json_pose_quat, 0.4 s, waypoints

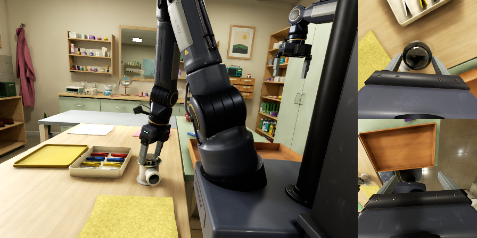R 410 -175 1232, 0 0 -100, 0 -100 0, 110. L 233 376 910, 10 18 -98, 86 -50 0, 80. Base. Camera -385 312 1184, 98 -4 -21, -3 -100 7
{"right": {"position": [0.410, -0.175, 1.232], "rotation": [0.000, 1.000, 0.000, -0.001], "gripper": 0.110}, "left": {"position": [0.233, 0.376, 0.910], "rotation": [0.052, -0.862, -0.496, -0.088], "gripper": 0.080}, "base": [0.000, 0.000, 0.000]}

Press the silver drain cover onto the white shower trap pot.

{"left": {"position": [0.233, 0.376, 0.960], "rotation": [0.050, -0.863, -0.496, -0.085]}}
